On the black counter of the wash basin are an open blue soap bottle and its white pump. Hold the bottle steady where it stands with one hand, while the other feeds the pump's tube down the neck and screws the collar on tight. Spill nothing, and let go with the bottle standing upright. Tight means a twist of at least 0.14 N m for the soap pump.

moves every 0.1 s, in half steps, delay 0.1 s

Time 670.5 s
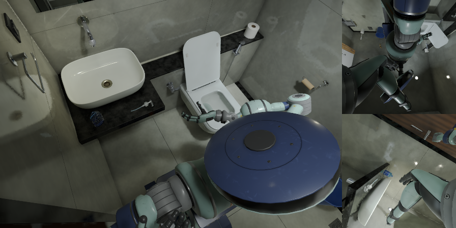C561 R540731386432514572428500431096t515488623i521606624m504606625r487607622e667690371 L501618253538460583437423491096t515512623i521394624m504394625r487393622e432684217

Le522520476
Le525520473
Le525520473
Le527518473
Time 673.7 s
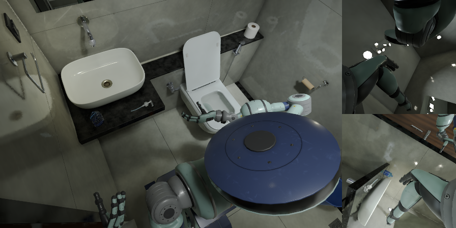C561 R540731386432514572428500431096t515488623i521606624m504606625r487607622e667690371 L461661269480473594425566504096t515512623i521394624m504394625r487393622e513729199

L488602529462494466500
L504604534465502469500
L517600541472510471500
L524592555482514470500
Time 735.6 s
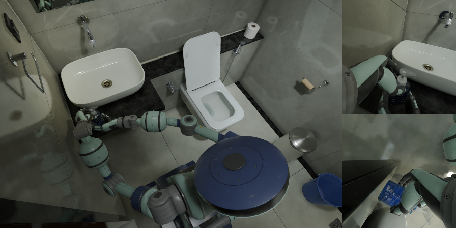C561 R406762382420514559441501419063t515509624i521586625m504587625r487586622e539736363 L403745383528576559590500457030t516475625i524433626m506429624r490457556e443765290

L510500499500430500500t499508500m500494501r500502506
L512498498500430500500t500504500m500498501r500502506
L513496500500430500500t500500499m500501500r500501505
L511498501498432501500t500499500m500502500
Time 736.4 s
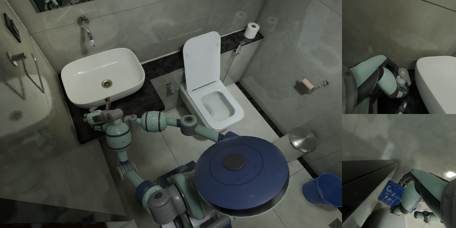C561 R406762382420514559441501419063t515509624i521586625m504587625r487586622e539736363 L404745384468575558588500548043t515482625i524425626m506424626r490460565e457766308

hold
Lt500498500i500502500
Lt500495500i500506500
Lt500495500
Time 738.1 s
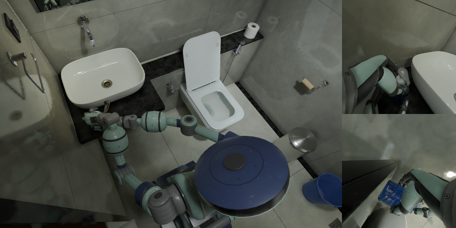C561 R406762382420514559441501419063t515509624i521586625m504587625r487586622e538736362 L404745384485576563597501523027t515473624i524436625m507427625r490460560e454767303

L490500495502572499500t501480495i499510497m499507499r500499497e461492456
L491500497502570499500t501481494
L489500497502568499500r500499499
L491498499502558499500t501481494i498511497m500504499r500499499
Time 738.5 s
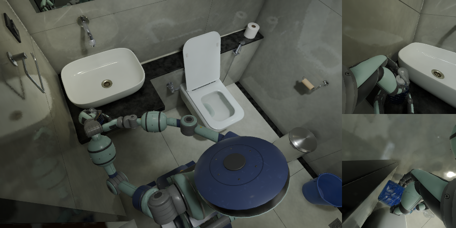C561 R406762382420514559441501419063t515509624i521586625m504587625r487586622e538736362 L404745384519576562595501470025t516472624i525436625m506429624r490459557e446767292

L493498498502546499500
L495498497502526499500i497512496r500499499
hold
hold
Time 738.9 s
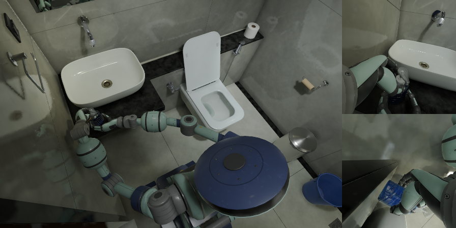C561 R406762382420514559441501419063t515509624i521586625m504587625r487587622e538736362 L404745384536575555583501445024t515472624i524435626m506430624r490458556e441763289

Lt501486496i499509497m500501499
Lt500495499i500503499m500501500
Lt500501500i500499500m500499500
hold
Li500499500m500498500
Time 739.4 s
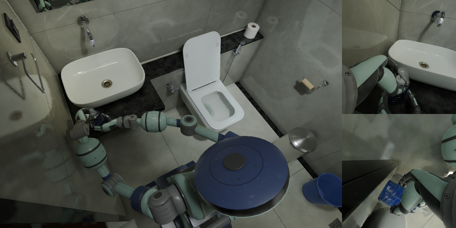C561 R406762382420514559441501419063t515509624i521586625m504587625r487587622e538736362 L404745384536575555583501445026t515473624i524434626m506430624r490457556e441763289

Lt500500499i500499500
Lt500502500i500497500m500497500
Lt499507500i500492500m500493501r500501503
Lt499511500i500488500m500490501r500502506
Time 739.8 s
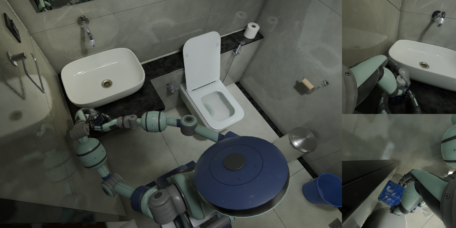C561 R406762382420514559441501419063t515509624i521586625m504587625r487586622e539736363 L403745384536575555584501445032t516476624i524431626m506427624r490457556e441763289

Lt499511500i500489500m500489501r500503506
Lt500507500m500493500r500501506
Lm500498500r500500504
L503498497500498500500m500501500r500500503
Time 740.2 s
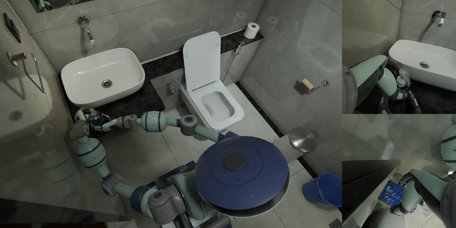C561 R406762382420514559441501419063t515509624i521586625m504587625r487586622e539736363 L403745384536575555584501445055t515488624i524419626m506415625r490460564e441763289

L507498496500482500500m500502500
L513500494499462498500m500503500r500500501
L513502496497446499500
L512500498498434501500
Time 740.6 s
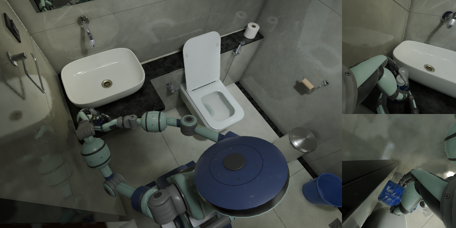C561 R406762382420514559441501419063t515509624i521586625m504587625r487586622e539736363 L404745383525575561593500463055t515488624i524419626m506418625r490460566e443765290

L510498499501428502500
L511498501500426500500
L509498503500426500500
L508498504500428500500
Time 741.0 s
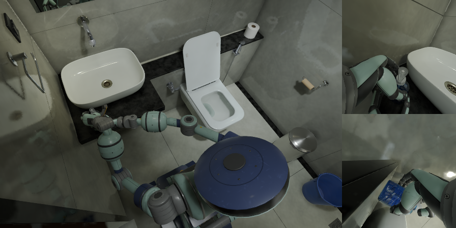C561 R406762382420514559441501419063t515509624i521586625m504587625r487586622e539736363 L405745384490575565599499515054t515488624i524419626m506419625r490460566e450768298

L507498502499438503500
L504496499499452503500
L501498497500474500500
hold
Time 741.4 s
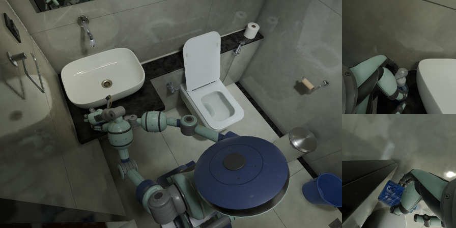C561 R406762382420514559441501419063t515509624i521586625m504587625r487586622e539736363 L405745384464575556584500554054t515488624i524419626m506419625r490460566e457765310

hold
L501498497498500501500
hold
Lt500498500i500502500m500502500
Lt500495500i500505499m500505500
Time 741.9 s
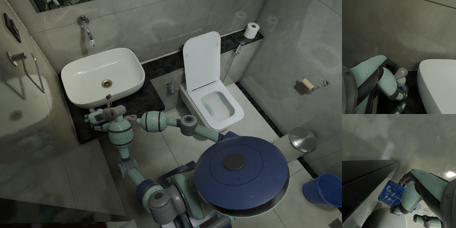C561 R406762382420514559441501419063t515509624i521586625m504587625r487586622e539736363 L405745384463575555583501555054t515488624i524419626m506419625r490460566e458764311

Lt500495500i500505500
Lt500495500i500505500m500505500
Lt500496500i500505500m500505500
Ri500484499m500490499 Lt500496500i500506500m501500500
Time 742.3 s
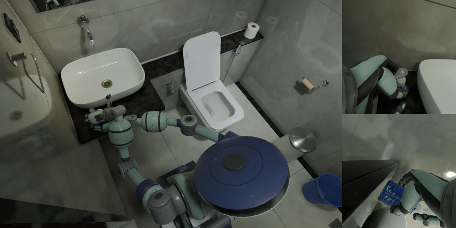C561 R406762382420514559441501419063t515509624i521586625m504587625r487586622e539736363 L405745384463575555583501555044t515483624i524424626m506423625r490460566e457764311

Lt500496500i500505500m500499500
Lt500496500i500505500
Lt500496500i500506500
Lt500496500i500505500
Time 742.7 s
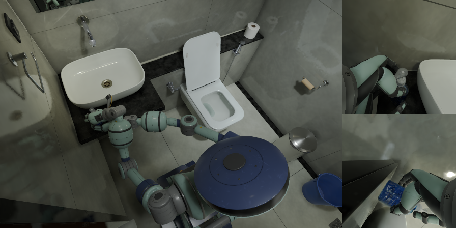C561 R406762382420514559441501419063t515509624i521586625m504587626r487586622e539736363 L405745384463575555583501555036t515478624i524431625m506423626r490460566e457764311

Lt500496500i500506500
Lt500496500i500501500
Lt499500500i499502500m500501500
Lt500493498i499506498m500504499r500500499
Lt501486496i499510497m500508498r500500497
Lt502480494i498512496m500510497
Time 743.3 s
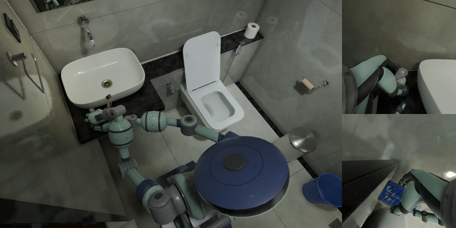C561 R406762382420514559441501419063t515509624i521586625m504587626r487586622e539736363 L405745384463575555583500555030t515475624i524435626m506424625r490460566e457764311

L501500497500502500500t501481495r500500497
L499500496500518500500r500500497e490500488
L496500495500538500500
L494502494501556497500r500500497
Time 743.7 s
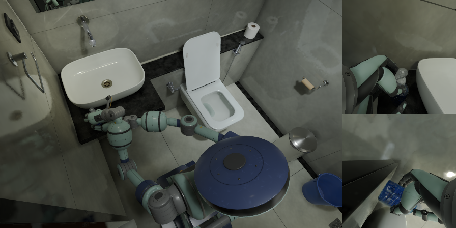C561 R406762382420514559441501419063t515509624i521586625m504587626r487586622e539736363 L404745384468576557588501547028t516474624i523436626m506425624r490460561e456765309

L492502496501568497500
L491500497500574500500m499507499r500499497e462504447
L491500497500574500500e459494450
L491500497502574499500
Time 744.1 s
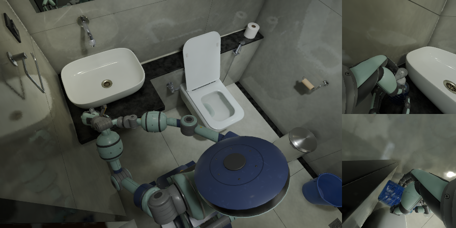C561 R406762382420514559441501419063t515509624i521586625m504587626r487586622e538736362 L404745384501576565600501498026t516473624i523436625m506428624r490459558e450768297

L491500499502572499500t500481494i499512496m500504499r500499499
L491500499502562499500
L493498498502546499500
L495498497502526499500m500501500r500499499
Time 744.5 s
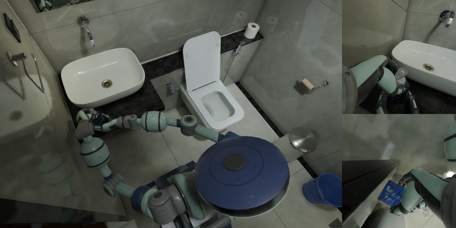C561 R406762382420514559441501419063t515509624i521586625m504587626r487586622e538736362 L404745384531576557587500451024t516473624i524436625m506430623r490458557e442764290

L497498497
hold
hold
Lt500491498i499507498
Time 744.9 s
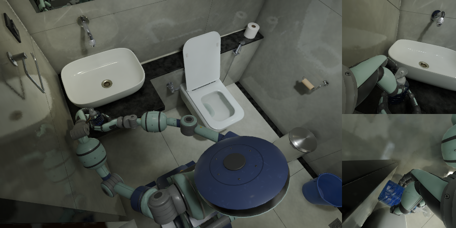C561 R406762382420514559441501419063t515509624i521586625m504587626r487587622e538736362 L404745384536576555583500445024t515472624i525436626m506430624r490457556e441762289

Lt500501500i500501500m500501500
Li500499500m500499500
hold
Lt500499500i500499500m500498500
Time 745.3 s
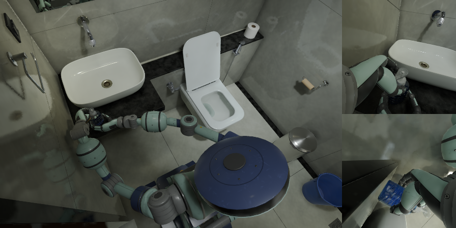C561 R406762382420514559441501419063t515509624i521586625m504587626r487587622e538736362 L403745384536575555583500445028t516475624i525434626m506430624r490457556e441762289

Lt499500500i500499500m500498500
Lt499504500i500495500m500495501r500500501
Lt499509500i499489500m500490501r500502505
Lt499512500i499486500m500488501r500501505
Lt500509500r500501505
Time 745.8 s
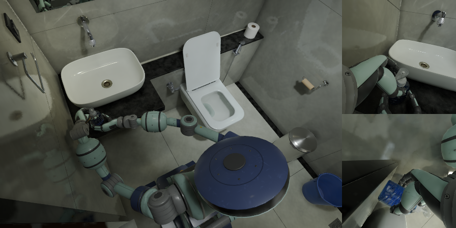C561 R406762382420514559441501419063t515509624i521586625m504587626r487587622e539736363 L403745384536575555584501445043t515481624i524426626m506421625r490459559e441762289

Lt500504500r500501505
Lm500500501r500501505
L503498497500490500500m500502500
L507498496500472500500
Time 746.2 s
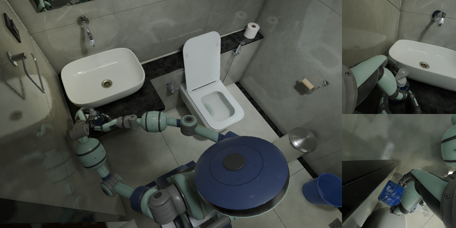C561 R406762382420514559441501419063t515509624i521586625m504587626r487587622e539736363 L403745384536575555584501445056t515488624i524419626m506415625r490460565e441762289

L509500495500454500500m500502500
L510502497499438498500
L508500498499430498500
L510498499498428501500
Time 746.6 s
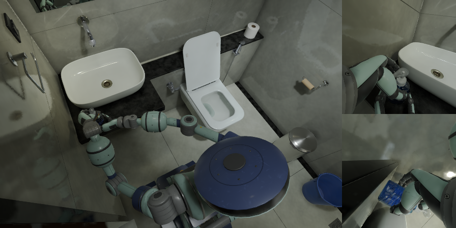C561 R406762382420514559441501419063t515509624i521586625m504587626r487586622e539736363 L404745383517575564597500475054t515488624i524419626m506418625r490460566e445766291

L510498499498426501500
L508498500500426500500
L511498501501432502500
L511496503499446503500
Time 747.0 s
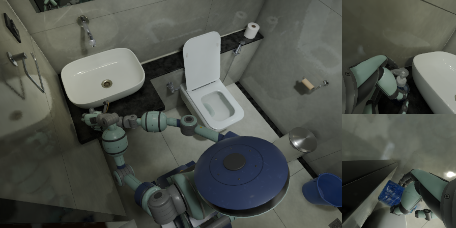C561 R406762382420514559441501419063t515509624i521586625m504587626r487587622e539736362 L404745383481575563596499530054t515488624i524419626m506418625r490460566e453767303

L509496501498462501500
hold
L501500497500496500500
hold
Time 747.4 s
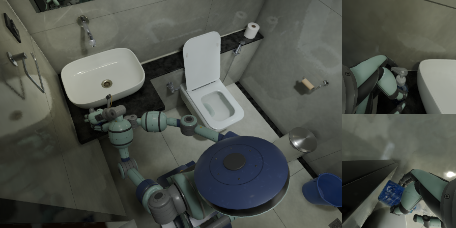C561 R406762382420514559441501419063t515509624i521586625m504587626r487587622e539736362 L405745384463575555583500555054t515488624i524419626m506418625r490460566e457764311

hold
Lt500497500i500503500m500504500
Lt500495500i500505500m500505500
Rt502530496 Li500505500m500505500
Lt500496500i500506500m500505500
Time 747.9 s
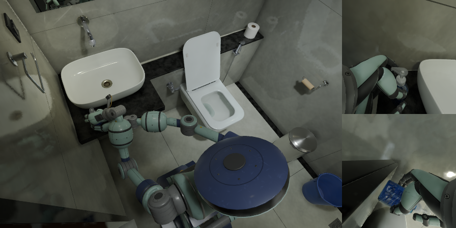C561 R406762382420514559441501419063t515509624i521586625m504587626r487587622e539736363 L405745384463575555583500555047t515484624i524422626m506422625r490460566e457764311

Lt500496500i500506500m501500500
Lt500496500i500507500m500499500
Lt500496500i500507500
Lt500496500i500507500
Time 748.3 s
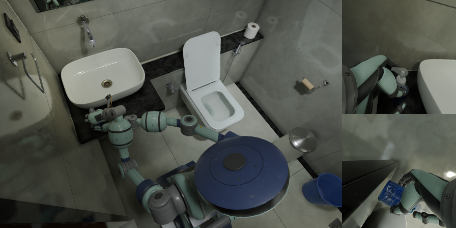C561 R406762382420514559441500419063t515509625i521586625m504587626r487586622e539736363 L405745384463575555583500555039t515480624i524430626m506422626r490460566e457764311

Lt500496500i500507500
Lt500496500i500507500
Lt500495500i500502499
Lt500495500
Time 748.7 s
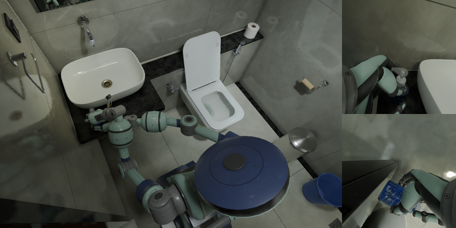C561 R406762382420514559441500419063t515509625i521586625m504587626r487586622e539736363 L405745384463575555583500555033t515477625i524436626m506422626r490460566e457764311

Lt499494500
Lt499494500
Lt499493500
Lt500493498i499504499m500503499
L499500498t501482494i498509497m500508498r500500498
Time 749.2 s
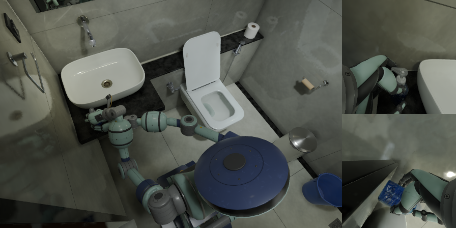C561 R406762382420514559441501419063t515509625i521586625m504587626r487586622e539736362 L405745384464575555583500555031t516474626i524434626m506422626r490460566e457764311

Lt502473489i498515495m500513496r500500497
L499500496500508500500t501470489i498516495m500514496r500500497
L497500497500522500500t501471489r500500497e486502483
L494500495500538500500r500500497
L494500494500550500500m499513497r500500497
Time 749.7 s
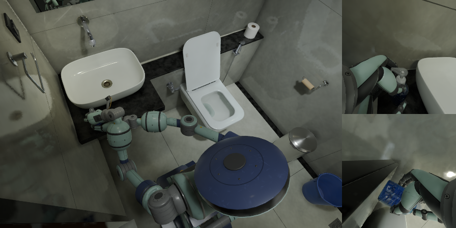C561 R406762382420514559441501419063t515509625i521586625m504587626r487586622e538736362 L405745384470576558589500546027t517472625i524436625m507424624r490460562e456765308

L492502496502558499500r500500497
L492502496502560499500
L492500494500560500500m499510498r500499497
L491500497500560500500e466490465
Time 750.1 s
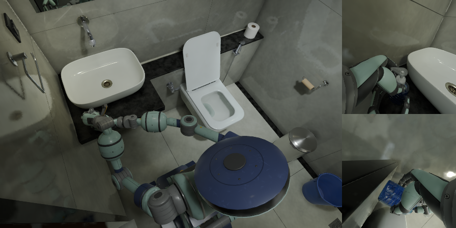C561 R406762382420514559441501419063t515509625i521586625m504587626r487587622e538736362 L404745384497576565600500505025t516471624i524436626m506427624r490459558e451768298

L491500499502560499500e465484469
L493500498502560499500i497516494m500508498r500499499
L493500498502554499500
L493500498501544497500
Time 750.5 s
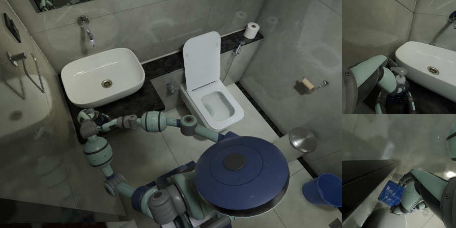C561 R406762382420514559441501419063t515509625i521586625m504587626r487587622e538736362 L404745384525576560592501461024t516471624i524435626m506429624r490458556e443765290

L496500499500530500500
L497500497500514500500i498517494m500504499r500499500
L499498496
hold
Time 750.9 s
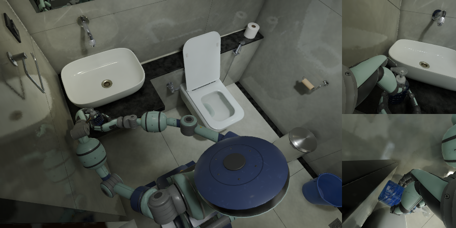C561 R406762382420514559441501420063t515509625i521586625m504587626r487587622e538736362 L404745384535576555584500445023t517471624i524435626m506430623r490457556e440762289

hold
Lt499485496i498509498m500502500
Lt499500500i499500500m499500500
Lt500501500i500499500m500499500
hold
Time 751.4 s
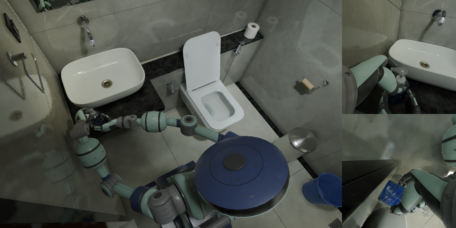C561 R406762382420514559441501420063t515509625i521586625m504587626r487587622e538736362 L403745384536576555584500445025t517472625i524434626m506430624r490457556e440762289

Lt500500499i500499500m500498500
Li500499500m500498500
Lt499504499i500495499m500495500
Lt498510500i500490500m500491501r500502504
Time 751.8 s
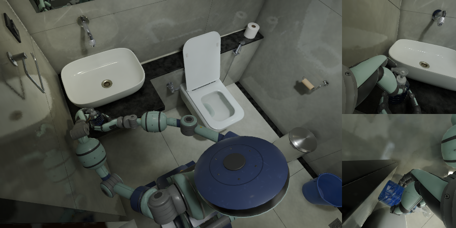C561 R406762382420514559441500419063t515509625i521586625m504587626r487587622e539736363 L403745384536576555584500445029t518475624i524433626m506428623r490457556e440762289

Lt497514500i500488500m500488502r500503506
Lt498510500i499491500m500489501r500503507
Lm500494501r500501506
Lt500501500m500499500
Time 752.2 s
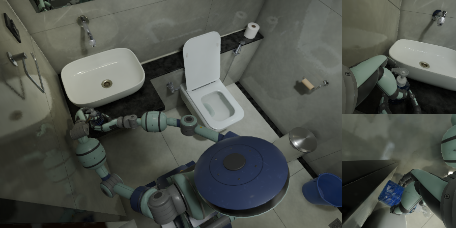C561 R406762382420514559441500419063t515509625i521586625m504587626r487587622e539736363 L403745384536576555584500445054t515487624i524421626m506415625r490460562e440762289

L501500497502490499500i500499500m500502500
L501500497502474499500
L503500497500456500500m500503500
L505500496498440501500
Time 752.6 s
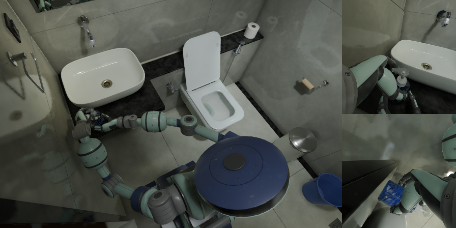C561 R406762382420514559441500419063t515509625i521586625m504587626r487587622e539736363 L403745384531575558588500453056t515488624i524419625m506415625r490460565e441764289

L510500497500432500500m500503500
Rt503530495r500497500 L510498497500428500500
L510498497500428500500
L512496498500428500500
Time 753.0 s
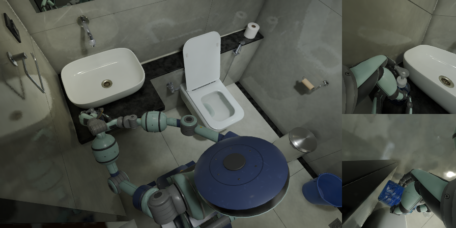C561 R406762382420514559441500419063t515509625i521586625m504587626r487587622e539736363 L403745384505575566600500493055t515488624i524419625m506418625r490460566e448767295

L515498502498434501500
L516496503498446501500
L511498501500464500500
L504498499500484500500
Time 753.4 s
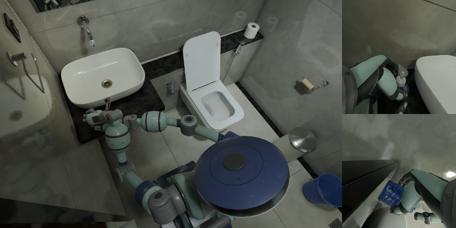C561 R406762382420514559441500419063t515509625i521587625m504587626r487587622e539736363 L404745384470575558589500546055t515488624i524419625m506418625r490460566e455765307

hold
hold
hold
Lt500496500i500503500m500503500
Lt500495500i500505500m500505500
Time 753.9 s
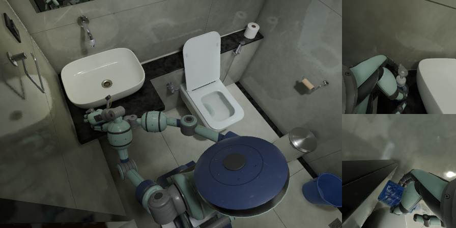C561 R406762382420514559441501419063t515509625i521586625m504587626r487587622e539736363 L404745384466575556585500552055t515488624i524419625m506418625r490460566e456765309

Lt500495500i500505500m500505500
Lt500496500i500505500m500505500
Lt500496500i500505500m500501500
Li500505500
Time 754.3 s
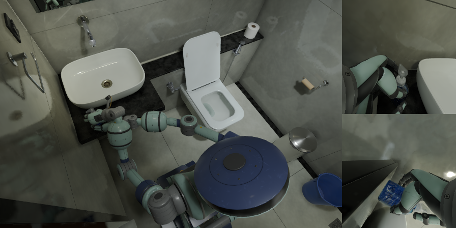C561 R406762382420514559441501419063t515509625i521586625m504587626r487587622e539736363 L404745384466575556585500552044t515483624i524424625m506423625r490460566e456765309

Lt500496500i500505500m500499500
Lt500496500i500505500
Lt500496500i500505500
Lt500496500i500505500
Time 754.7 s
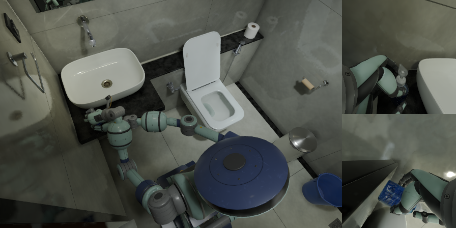C561 R406762382420514559441501419063t515509625i521586625m504587626r487587622e539736363 L404745384466575556585500552037t515478624i524431625m506422626r490460566e456765309

Lt500496500i500505500
Li500506500
Lt499496500i500500499
Lt499500500i500502499m500501500
